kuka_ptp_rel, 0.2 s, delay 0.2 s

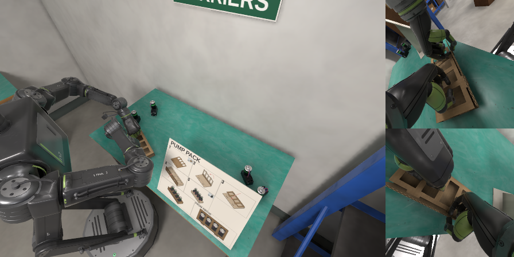R joints 66 4 -98 103 -126 92 -76, 302 74 841, -44 -2 -90, 90 -7 -44, 0, tips 18 35 107, 20 53 105, 7 45 63, -10 43 56, -22 42 51. L joints 41 60 -68 110 88 -50 -49, 353 179 826, -1 0 -100, -9 100 1, 3, tips 16 -34 106, 18 -59 108, 6 -45 62, -10 -43 56, -22 -41 51. Torso joints 463. Base. Camera 374 -597 1675, 29 58 -76, 87 -49 -5

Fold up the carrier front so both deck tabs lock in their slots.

R: PTP_REL {A1 0.01, A2 0.02, A3 0.11, A4 -0.19, A5 0.28, A6 -0.09, A7 -0.29}
L: PTP_REL {A1 -0.04, A2 -0.04, A3 -0.02, A4 -0.08, A5 -0.01, A6 0.04, A7 -0.06}
L: GRIP(0.3)
